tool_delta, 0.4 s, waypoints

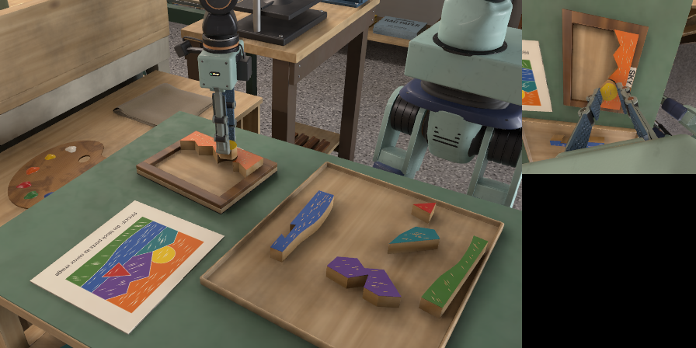R -69 523 902, 1 100 0, 20 0 98, 34. Base. Camera 601, 0 56 83, 100 0 0

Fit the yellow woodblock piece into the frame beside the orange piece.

R501499507500500500490
